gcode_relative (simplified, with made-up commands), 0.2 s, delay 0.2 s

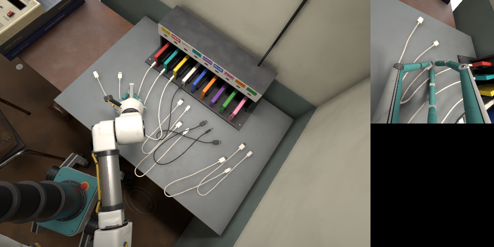R 493 -199 21, 61 38 -69, 66 -72 19, 16, tips 0 -13 199, 13 8 200, -13 8 200. Base. Camera 180 -464 841, 32 3 -95, 33 -94 8

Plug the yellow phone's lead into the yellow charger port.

G91 G1 X-0.7 Y2.6 Z-1.0 A-1.9 B-1.4 C0.1 S21.8
